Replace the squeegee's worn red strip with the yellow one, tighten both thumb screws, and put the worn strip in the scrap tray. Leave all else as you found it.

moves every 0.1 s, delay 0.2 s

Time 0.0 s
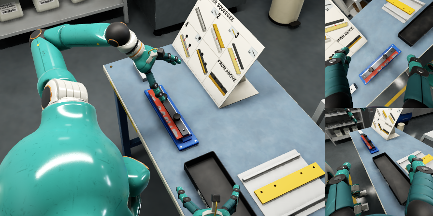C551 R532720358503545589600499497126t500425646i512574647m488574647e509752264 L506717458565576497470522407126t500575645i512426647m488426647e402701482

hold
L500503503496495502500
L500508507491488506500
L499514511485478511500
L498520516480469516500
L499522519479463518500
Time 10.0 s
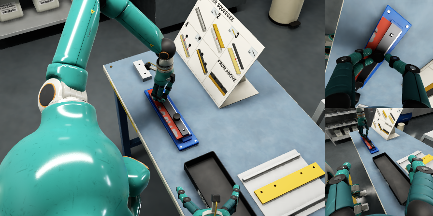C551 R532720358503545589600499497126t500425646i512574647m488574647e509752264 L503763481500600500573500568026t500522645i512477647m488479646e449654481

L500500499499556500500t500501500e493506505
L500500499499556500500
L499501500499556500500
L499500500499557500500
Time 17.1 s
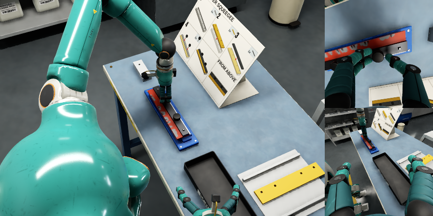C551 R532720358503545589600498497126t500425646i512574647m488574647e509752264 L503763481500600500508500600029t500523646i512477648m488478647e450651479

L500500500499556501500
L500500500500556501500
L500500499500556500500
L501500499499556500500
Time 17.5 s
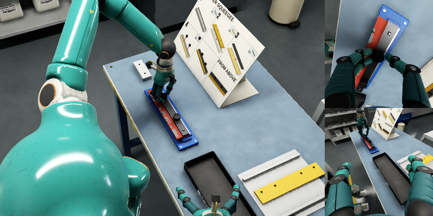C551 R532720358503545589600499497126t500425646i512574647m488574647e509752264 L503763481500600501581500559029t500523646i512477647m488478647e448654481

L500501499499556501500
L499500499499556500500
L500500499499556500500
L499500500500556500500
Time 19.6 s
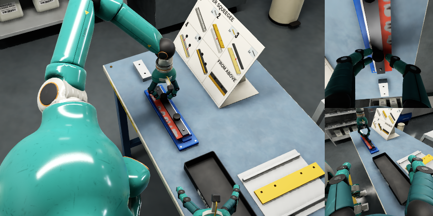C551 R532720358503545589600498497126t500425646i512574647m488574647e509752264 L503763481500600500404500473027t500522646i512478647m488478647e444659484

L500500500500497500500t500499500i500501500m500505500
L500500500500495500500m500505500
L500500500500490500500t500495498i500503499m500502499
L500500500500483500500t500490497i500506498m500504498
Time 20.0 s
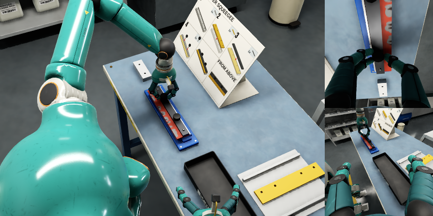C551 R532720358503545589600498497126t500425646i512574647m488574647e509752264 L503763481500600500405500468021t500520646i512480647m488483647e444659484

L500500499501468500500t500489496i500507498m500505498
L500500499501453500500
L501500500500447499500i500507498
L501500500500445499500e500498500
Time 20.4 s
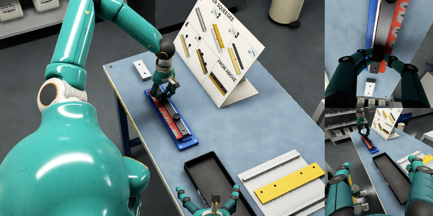C551 R532720358503545589600498497126t500425646i512574647m488574647e509752264 L503763480500600500423500436019t500518646i512481647m488483647e444658483

L501500500501445500500t500490497i500508498m500506498
L501500500501445500500t500489496m500507498e502498499
L501500501501445500500t500488495i500509497m500508497
L501500501501445500500m500507497
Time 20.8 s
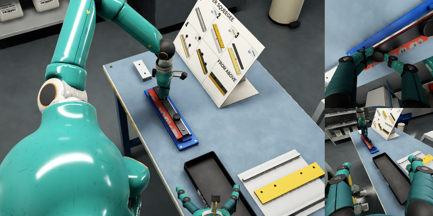C551 R532720358503545589600499497126t500425646i512574647m488574647e509752264 L503763480500600500507500400019t500518646i512481647m488483646e445657483

L501500501501445500500
L501499501501445499500e500497500
L500499502501445499500
L500500502501445500500
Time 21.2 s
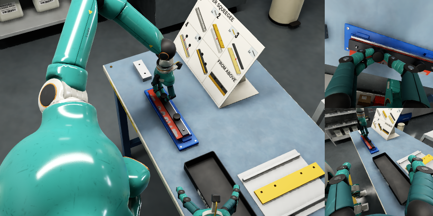C551 R532720358503545589600498497126t500425646i512574647m488574647e510752264 L503763480500600500572500430018t500518646i512482647m488483646e447655482

L500500502501445500500
L500499502501444500500e502496498
L499499502500444500500
L499499502500444500500
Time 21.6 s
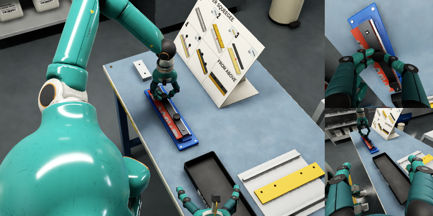C551 R532720358503545589600499497126t500425646i512574647m488574647e509752264 L504763480500600500598500517018t500518646i512482647m488483646e449653481

L499499502501445500500
L498499502501445500500
L498499501501444500500
L498499501501445500500
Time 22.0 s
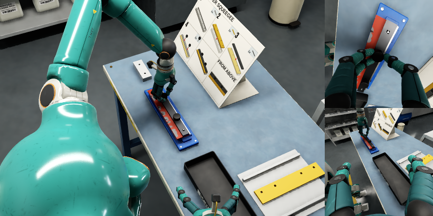C551 R532720358503545589600499497126t500425646i512574647m488574647e509752264 L504763480500600500561500579018t500518645i512481647m488483646e451651479

L498499501500445500500e510490491
L498499501500445500500e506495495
L498499501501445500500e502498498
L498499500501445500500e504496496
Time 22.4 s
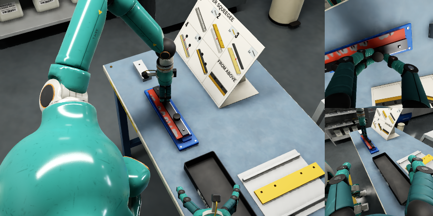C551 R532719358503545589600498497126t500425646i512574647m488574647e509752264 L504763481500600500482500598018t500518645i512481647m488483646e456647475

L498499500500445500500
L499499500500449500500
L499499500501468500500
hold
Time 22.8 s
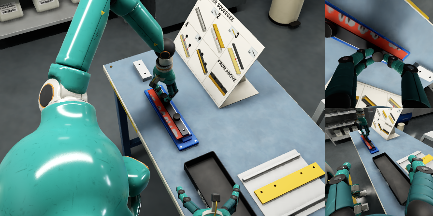C551 R532719358503545589600498497126t500425646i512574647m488574647e509752264 L503763481500600500415500552018t500517645i512481647m488483646e459645473

Lt500490497m500506498
Lt500492498i500508498m500505499
Lt500494498i500506498m500504499
L500499500500501500500t500498499i500502499m500502499
L500499500500502500500t500501500i500499500m500499500
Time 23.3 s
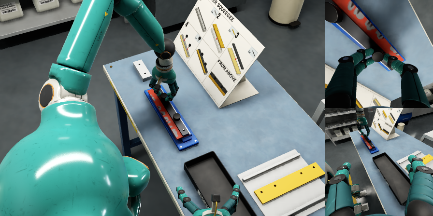C551 R532720358503545589600498497126t500425646i512574647m488574647e509752264 L503763481500600500407500536019t500518646i512481647m488483646e462643470

L500499500500504500500t500502500i500498500m500498500
L500500500500509500500t500503500i500497500m500497500e493504506
L500500500499528501500m500497500e482511515
L500500500499546501500t500503500m500498500
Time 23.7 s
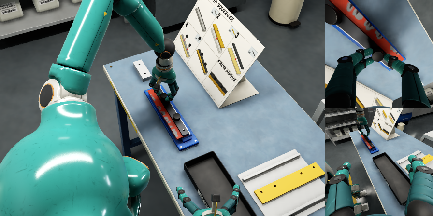C551 R532720358503545589600499497126t500425646i512574647m488574647e509752264 L503762481500600500410500543024t500520646i512478647m488481646e460643471

L501500500500554500500i500500499
L501500499500556500500i500501500
L500501499499556501500m500499500
L501501500499555501500
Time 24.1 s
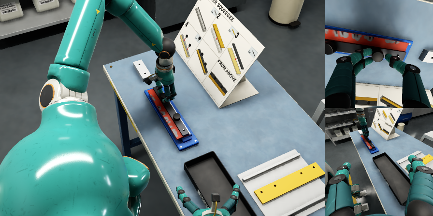C551 R532719358503545589600498497126t500425646i512574647m488574647e509752264 L503762481500600501456499590028t500523646i512477646m488479647e454647476

L501500500499556500500
L500500499499556500500
L500500499500556500500
L500500499500555500500
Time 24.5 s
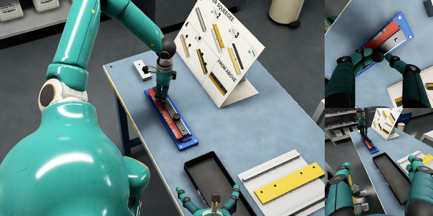C551 R532720358503545589600499497126t500425646i512574647m488574647e509752264 L503762481500600500539500592028t500523646i512478647m488478647e450652480

L500500499499556500500
L500500499499556500500
L500500500500556501500
L500500499500556501500
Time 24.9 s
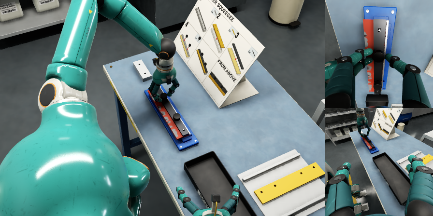C551 R532720358503545589600499497126t500425646i512574647m488574647e509752264 L503762480500600500598500522028t500523646i512478647m488478647e447655482

L500500499499556500500
L499500500499556500500
L499501500499556500500
L500500500499556500500
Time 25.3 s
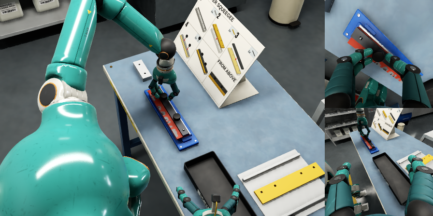C551 R532720358503545589600499497126t500425646i512574647m488574647e509752264 L503762480500600500581500441028t500523646i512478647m488478647e446656482

L500500500500556500500
L499500500500556500500
L499500500499556501500
L500500501499556501500e497503501
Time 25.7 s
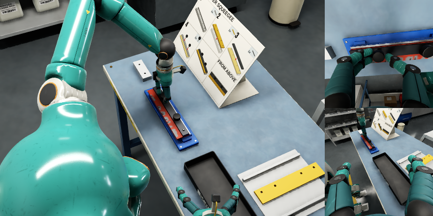C551 R532720358503545589600499497126t500425646i512574647m488574647e509752264 L503762480500600500508500400028t500523646i512478647m488478647e445657483

L500500501500556500500
L500500500500556500500
L501499500499556500500
L500500501499552501500
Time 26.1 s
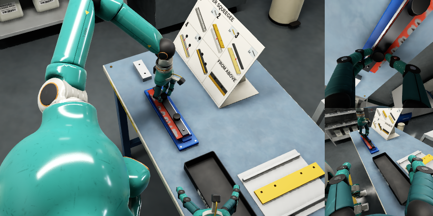C551 R532720358503545589600499497126t500425646i512574647m488574647e510753264 L503763480500600500438500422028t500523646i512478647m488478647e444658484

L499500501500532500500
L500500500500511500500
hold
hold
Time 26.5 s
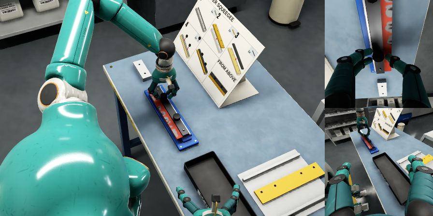C551 R532719358503545589600498497126t500425646i512574647m488574647e510752264 L503762481500600500404500471028t500523646i512478647m488478647e444659484

L500500500500499500500t500494500i500505500m500504500
L500500500500498500500i500506500m500505500
L500500500500497500500t500494500i500506500m500505500
L500500500500495500500t500499499i500501499m500505500
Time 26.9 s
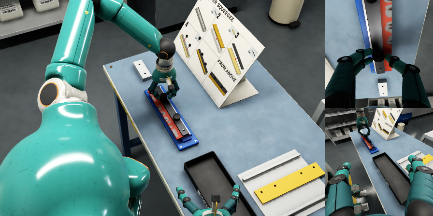C551 R532720358503545589600498497126t500425646i512574647m488574647e510752264 L503762481500600500405500470022t500520646i512481647m488480647e444659484

L500501500500490500500m500502500
L500501500500483500500t500493497i500505498m500503499
L500500499500468500500t500488496i500508498m500505498e499500500
L500500499501453500500t500485495i500510497m500508497
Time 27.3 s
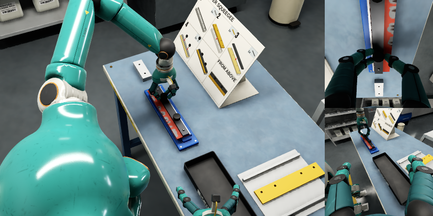C551 R532720358503545589600499497126t500425646i512574647m488574647e510752264 L503763481500600500411500455021t500520646i512481646m488483647e444658483

L500500500501446499500i500510497
L501499500501446499500t500487496e499499500
L501499500500446500500
L501500500500445500500
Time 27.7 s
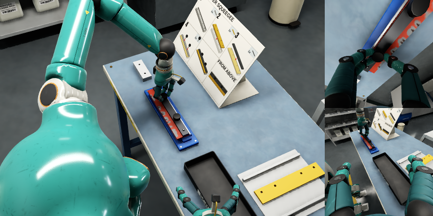C551 R532720358503545589600498497126t500425646i512574647m488574647e510753264 L503762480500600500467500406018t500518646i512482647m488483647e444658483

L501500501501445500500e501498500
L500500501501445500500
L500500501501445500500
L500500501501445500500
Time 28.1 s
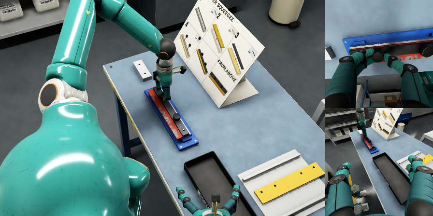C551 R532720358503545589600499497126t500425646i512574647m488574647e510753264 L503762480500600500548500412018t500518646i512482647m488483647e445657483

L500500501501445500500e501497500
L499500501501445500500
L499500501501445500500
L499500501501445500500
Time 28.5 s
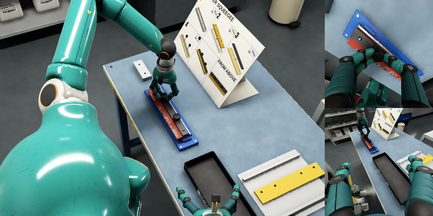C551 R532719358503545589600498497126t500425646i512574647m488574647e510752264 L504762480500600500597500477018t500518646i512482647m488483647e446656482

L499500501501445500500
L499500501500445500500e503496499
L499500501500445500500
L498500501500444500500
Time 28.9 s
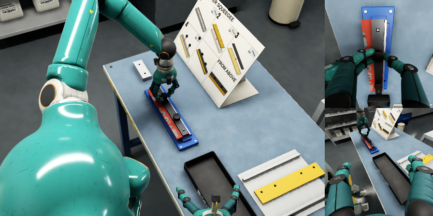C551 R532720358503545589600499497126t500425646i512574647m488574647e509752264 L504762480500600500583500556018t500518646i512482647m488483647e448654481

L498499500501445500500
L498499500501446500500e506493495
L498499500500445500500
L498499500500445500500
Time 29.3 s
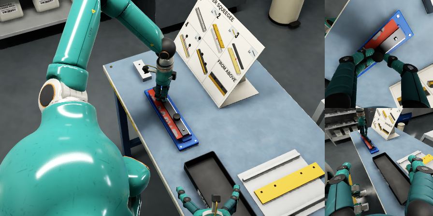C551 R532720358503545589600499497126t500425646i512574647m488574647e509752264 L504762481500600501513499599018t500518646i512482647m488483647e451651479

L499499500501445500500
L499499500501445500500e504495496
L499499500500445500500
L499499500500449499500
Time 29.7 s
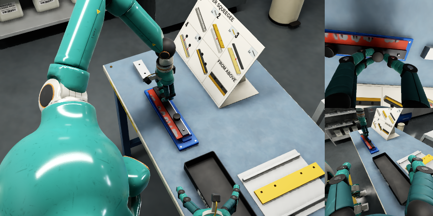C551 R532720358503545589600499497126t500425646i512574647m488574647e509752264 L503762481500600501435499576018t500518646i512482647m488483647e454647476

L500499500501468500500t500488495m500509496
hold
hold
hold
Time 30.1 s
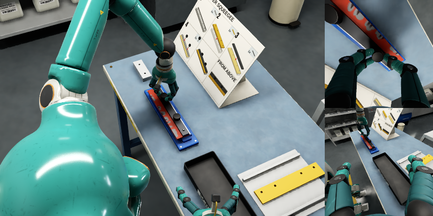C551 R532720358503545589600499497126t500425646i512574647m488574647e509752264 L503762481499600500407499536018t500518646i512481647m488483646e458645473

Lt500494498i500505499m500504499
L500499500500502500500t500501500i500501500m500500501
L500499500500505500500t500501500i500499500m500499500
L500500500500510500500t500502500i500497500m500497500
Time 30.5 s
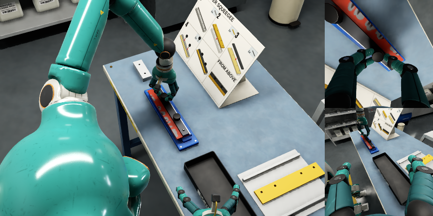C551 R532719358503545589600498497126t500425646i512574647m488574647e509752264 L503762481499600500407499537019t500518646i512481647m488482646e458645473

L500500500500528500500t500503499i500496499m500496499
L500500500499546500500t500504500i500496500m500496500
L500501500499554500500i500499500m500499500
L500501500500557501500t500502500
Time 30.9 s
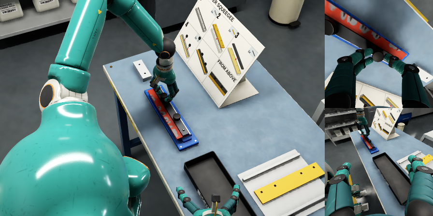C551 R532720358503545589600499497126t500425646i512574647m488574647e509752264 L503762481500600500423500564026t500521646i512478647m488479646e456646475

L501500499500557501500m500499500
L501500499499557500500m500499500
L501500499499557500500
L500500499500557501500
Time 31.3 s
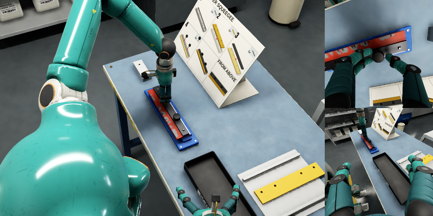C551 R532720358503545589600499497126t500425646i512574647m488574647e509752264 L503762480500600500509500600029t500524646i512477647m488478647e450652480

L500500499500557500500
L500500499499556500500e493507506
L500500500499556501500
L500500500500556501500
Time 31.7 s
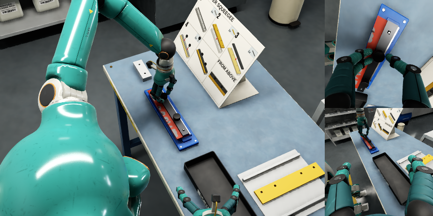C551 R532720358503545589600498497126t500425646i512574647m488574647e509752264 L503762480500600500582500557029t500524646i512477647m488477647e447655482

L500500499499557500500
L500500499499557500500
L499501500499557500500
L499500499499556500500
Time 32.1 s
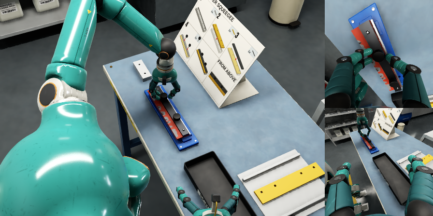C551 R532720358503545589600499497126t500425646i512574647m488574647e509752264 L503762480500600500597500474029t500524646i512477647m488477647e446656482

L500500500500556500500e496504503
L500500500500557500500
L499500500500557501500
L500499500499556500500
